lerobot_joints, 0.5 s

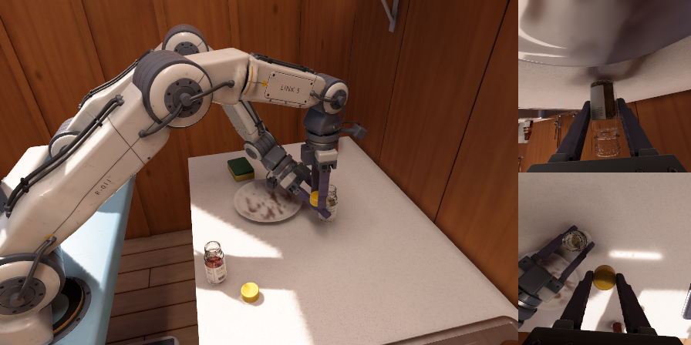R joints -20 47 64 0 69 -158, 798 0 137, 1 0 -100, -4 -100 0, 38. L joints 0 49 107 -58 -39 25, 854 58 48, 62 -53 -58, 65 76 0, 42. Torso joints 761. Camera 558 -563 604, 15 82 -55, 98 -21 -4
{"right_j1.pos": -19.6, "right_j2.pos": 46.5, "right_j3.pos": 64.4, "right_j4.pos": 0.0, "right_j5.pos": 68.7, "right_j6.pos": -157.9, "right_grip.pos": 47, "left_j1.pos": 0.1, "left_j2.pos": 49.0, "left_j3.pos": 107.1, "left_j4.pos": -57.6, "left_j5.pos": -38.8, "left_j6.pos": 24.5, "left_grip.pos": 53, "t1.pos": 761.1}

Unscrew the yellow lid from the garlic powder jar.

{"right_j1.pos": -17.3, "right_j2.pos": 34.8, "right_j3.pos": 101.4, "right_j4.pos": -0.1, "right_j5.pos": 43.6, "right_j6.pos": -160.3, "right_grip.pos": 31, "left_j1.pos": 13.2, "left_j2.pos": 54.9, "left_j3.pos": 91.3, "left_j4.pos": -82.2, "left_j5.pos": -41.2, "left_j6.pos": 42.1, "left_grip.pos": 32, "t1.pos": 761.1}
